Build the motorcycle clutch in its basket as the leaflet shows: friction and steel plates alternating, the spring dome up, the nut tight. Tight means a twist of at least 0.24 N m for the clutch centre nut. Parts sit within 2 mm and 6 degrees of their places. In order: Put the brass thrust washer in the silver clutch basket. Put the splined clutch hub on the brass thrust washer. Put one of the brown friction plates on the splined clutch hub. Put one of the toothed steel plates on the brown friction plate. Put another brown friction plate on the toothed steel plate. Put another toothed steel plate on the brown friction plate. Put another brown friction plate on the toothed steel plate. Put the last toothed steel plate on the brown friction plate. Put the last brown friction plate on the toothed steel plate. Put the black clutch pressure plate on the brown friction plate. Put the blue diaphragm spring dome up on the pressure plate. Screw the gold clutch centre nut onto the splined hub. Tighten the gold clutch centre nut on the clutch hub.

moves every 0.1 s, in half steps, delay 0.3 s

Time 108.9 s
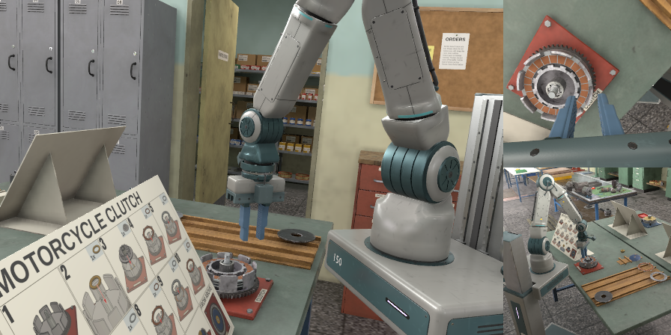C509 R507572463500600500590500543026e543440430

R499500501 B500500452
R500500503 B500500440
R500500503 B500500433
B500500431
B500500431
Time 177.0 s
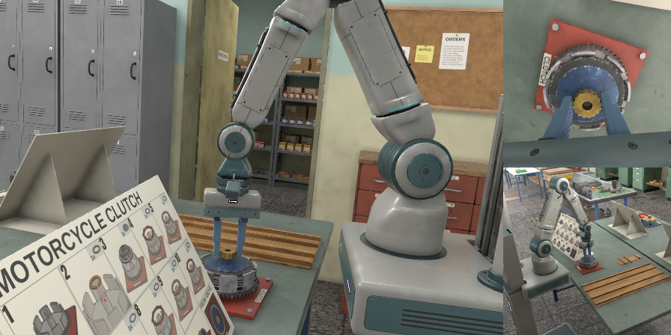C509 R495578458500600500400500502035e535442454

R504500502500606500500
R506500500500606500500
R506500500500606500500
R506500500500604500500
R506500500499604499500
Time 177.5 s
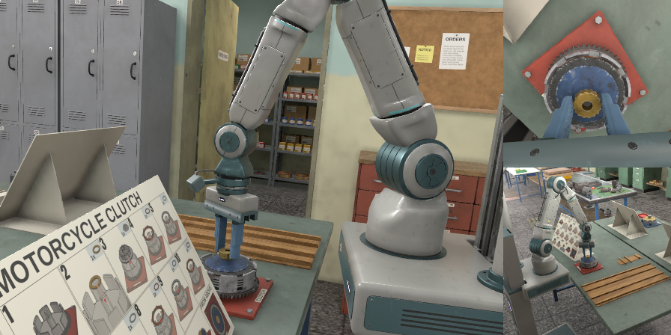C509 R495579458500600500454500589035e535443445

R507500499499606499500
R504500499500606500500
R503500500500604500500
R503500500500604500500e497514453
R503500500500606500500
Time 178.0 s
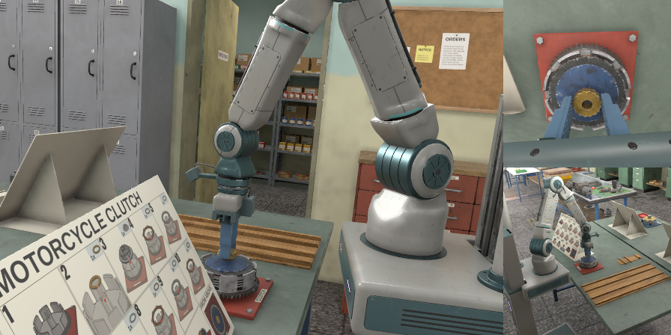C509 R495579458500600500549500587035e534444437

R504500499500606500500
R504500499500604500500
R504500499500604500500
R504500502500606500500
R504500502499606501500e497524450
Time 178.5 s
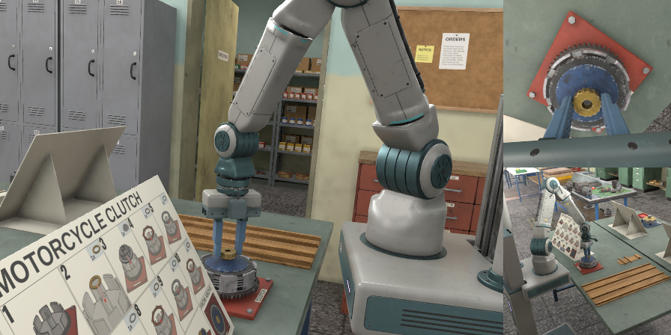C509 R495579458500600500598500518035e534448425

R504500502499604501500
R504500502501602501500
R504500502503570500500
R504500502501528499500
R504500502500508500500
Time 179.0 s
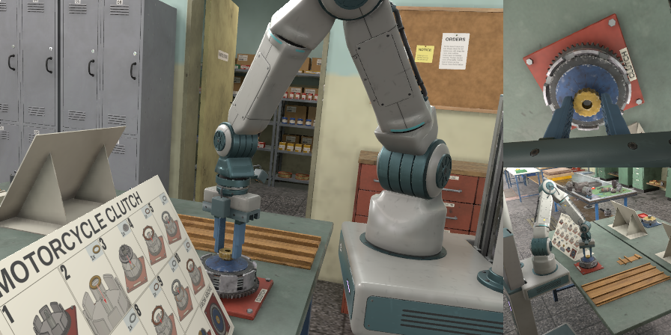C509 R495579458500600499570500429035e533455413

hold
hold
R500500500500500500500
hold
hold
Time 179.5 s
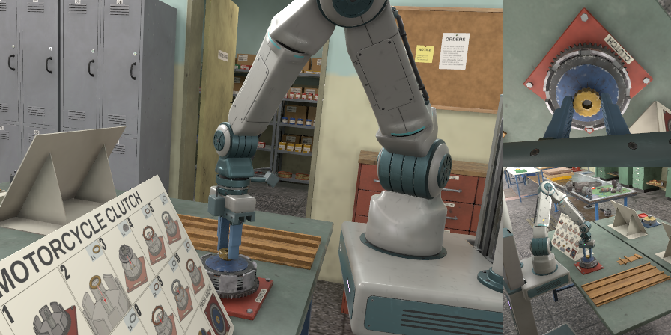C509 R495579458500600500553500415035e533456411

hold
R501500501500500500510
R501500501500500500509
hold
hold
hold
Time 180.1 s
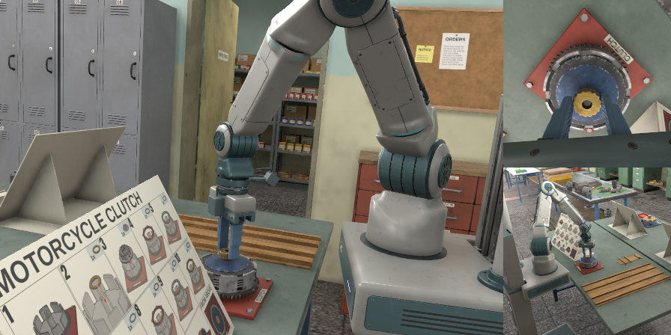C509 R495579458500600500553500415045e533456411

R500500500500474500500
R503498500501430499500
R503498500501404499500
R501500499500398500500
R500500500500398500500e502478542
R499500501499396499500
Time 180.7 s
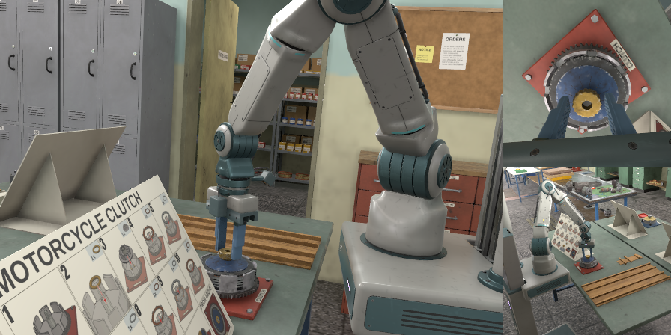C509 R496579458500600500584500446044e533452417

R500500500500396497500
R500500500501398499500
R500498500500398500500
R500498500499398499500
R500500500500398500500e503492533
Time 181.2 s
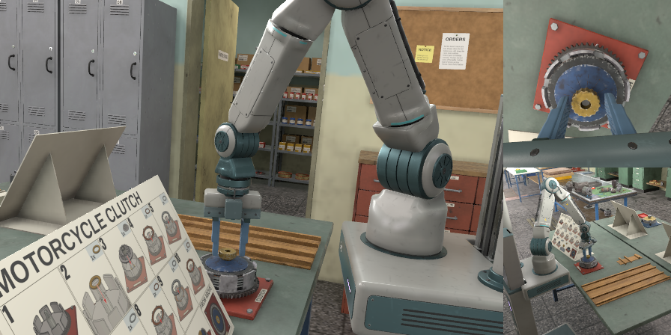C509 R496579458500600500592500540044e534447429

R499500499500396500500
R501500499501396499500
R499500501500398500500
R500500500499398499500
R500500500500398500500
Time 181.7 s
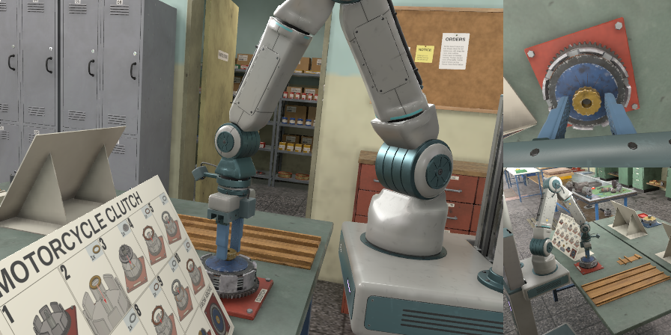C509 R496579458500600500518500598044e535444439

R500500500500398500500
R500500500501398499500
R500500500500398500500e501498521
R501500499500398500500
R501500499500398500500
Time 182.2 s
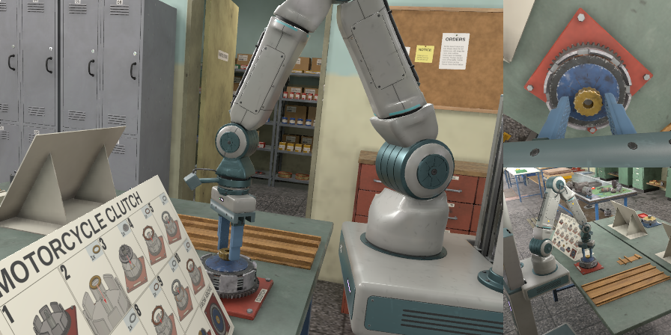C509 R495579458500600500435500576044e535442448

R500498500500398500500
R499498501500424500500
R500500500500466500500
hold
R500500500500500500460
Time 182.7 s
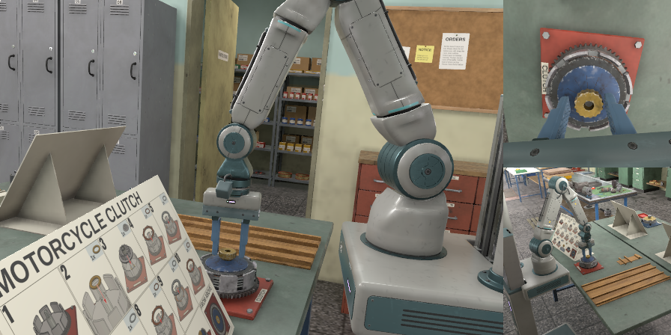C509 R495579458500600500401500487044e535442455

R500500500500502500460
R500500500500502500464
R503500500500500500500
hold
R503500500500526500500
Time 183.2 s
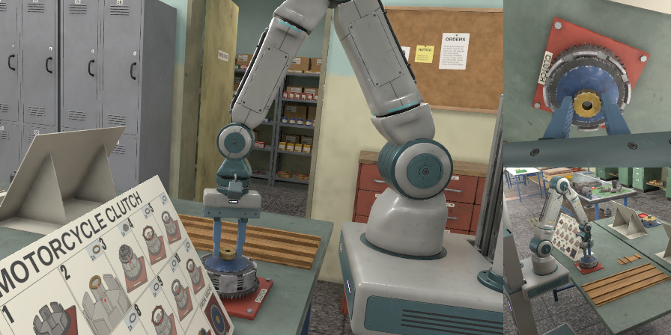C509 R495579458500600500401500484035e535442456

R503500500500566500500
R503500500500590500500
R503500500500598500500
R503500500500600500500
R504500502500600500500
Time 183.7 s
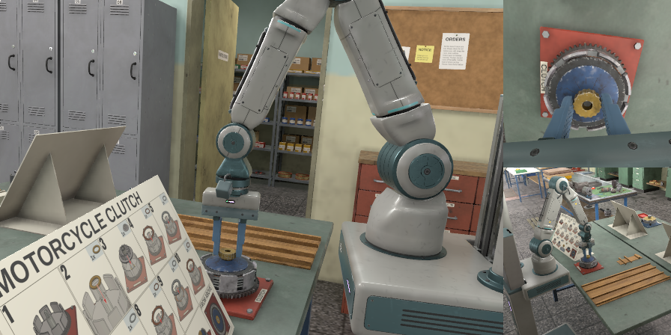C509 R495579458500600500405500533035e535442452

R504500502500598500500
R506500500500598500500e498504463
R506500500500600500500
R506500500500600500500
R506500500500600500500
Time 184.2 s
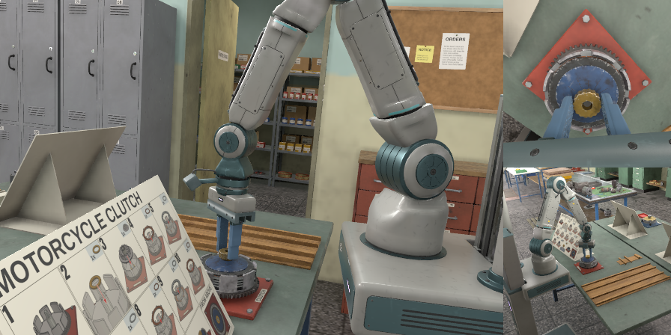C509 R495579458500600500469500595035e534443445

R506500500499598499500
R507500499499598499500
R504500499500600500500
R503500500500600500500
R503500500500598500500e497516456
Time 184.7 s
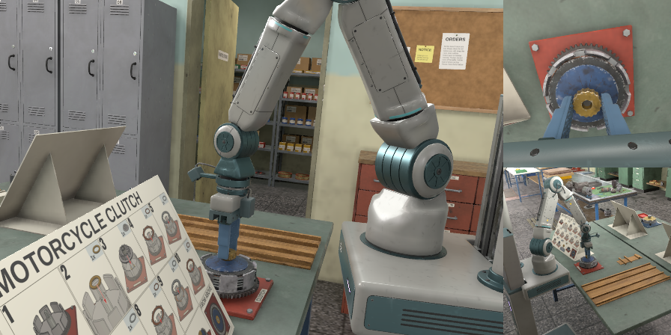C509 R495579458500600500558500582035e534445436

R503500500500572500500
R503500500500534500500
hold
hold
R503500500500526500500
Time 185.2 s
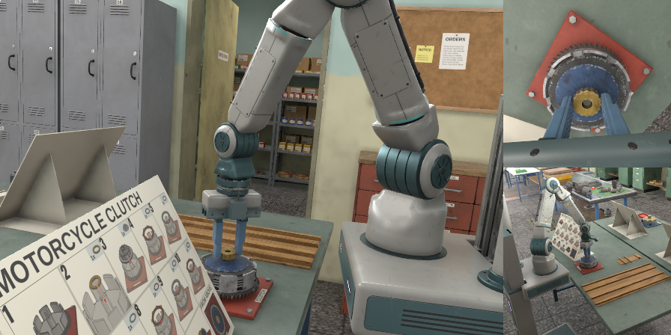C509 R495579458500600500594500535035e534447428

R503500500500552500500
R504500502500560500500
R504500502500560500500
R504500502499560501500
R504500502499562501500
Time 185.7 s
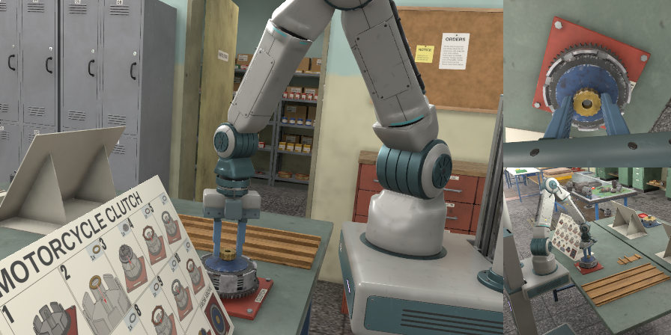C509 R495579458500600500600500500035e533449424

R504500502500562500500e500516467
R504500502500560500500
R504500502501560501500
R504500502501558501500
R504500502501536499500
